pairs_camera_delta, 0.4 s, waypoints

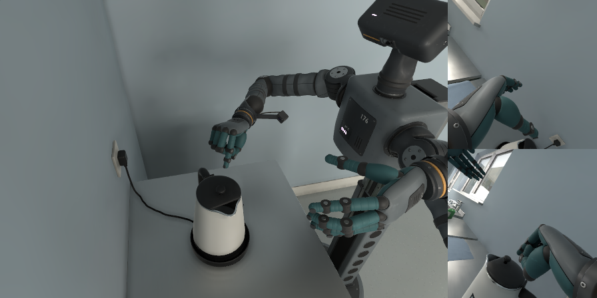R 5 37 719, -27 96 -11, -40 -22 -89, 0, tips 21 44 80, 17 48 125, 6 44 75, -10 41 66, -22 39 60. L 157 53 438, -88 -13 46, 44 -60 67, 96, tips 15 12 123, 21 -106 124, 4 -106 125, -13 -107 122, -28 -104 102. Camera 781, 0 -76 -65

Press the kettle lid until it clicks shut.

R: position x=+14 y=+51 z=+6 rotation rx=+0.0 ry=+0.0 rz=+0.0 thumb thumb_x=+1 thumb_y=+0 thumb_z=+0 index index_x=+0 index_y=+0 index_z=+0 middle middle_x=+0 middle_y=+0 middle_z=+0 ring ring_x=+0 ring_y=+0 ring_z=+0 little little_x=+0 little_y=+0 little_z=+1 | L: position x=+0 y=+0 z=+0 rotation rx=-0.1 ry=+0.0 rz=+0.1
